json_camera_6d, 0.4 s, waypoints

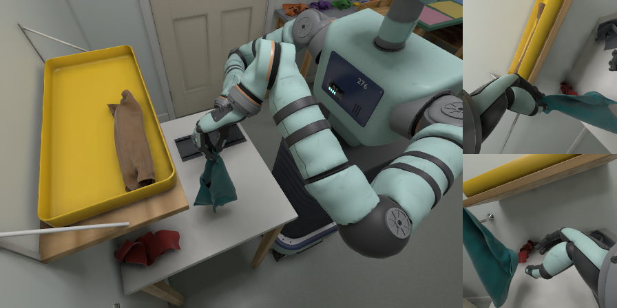R -64 -25 661, 8 99 -14, -99 6 -9, 35, tips 12 15 104, 18 63 106, 3 63 106. L -37 -3 481, -5 79 61, 96 -12 23, 0, tips 11 -34 104, 19 -39 105, 4 -42 107. Base. Camera 709, 3 -59 -80
{"right": {"position": [-0.064, -0.025, 0.661], "rotation": [0.080, -0.149, -0.986, -0.994, 0.063, -0.090], "gripper": 0.035, "thumb": [0.012, 0.015, 0.104], "index": [0.018, 0.063, 0.106], "middle": [0.003, 0.063, 0.106]}, "left": {"position": [-0.037, -0.003, 0.481], "rotation": [-0.260, -0.603, 0.754, 0.964, -0.123, 0.234], "gripper": 0.000, "thumb": [0.011, -0.034, 0.104], "index": [0.019, -0.039, 0.105], "middle": [0.004, -0.042, 0.107]}, "base": [0.000, 0.000, 0.000]}

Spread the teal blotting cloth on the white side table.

{"right": {"position": [-0.065, -0.027, 0.661], "rotation": [0.080, -0.149, -0.986, -0.994, 0.065, -0.090], "gripper": 0.035, "thumb": [0.013, 0.015, 0.104], "index": [0.018, 0.063, 0.106], "middle": [0.004, 0.064, 0.105]}, "left": {"position": [-0.037, -0.003, 0.481], "rotation": [-0.260, -0.603, 0.754, 0.964, -0.124, 0.234], "gripper": 0.000, "thumb": [0.015, -0.054, 0.096], "index": [0.015, -0.027, 0.098], "middle": [0.004, -0.032, 0.101]}, "base": [0.000, 0.000, 0.000]}
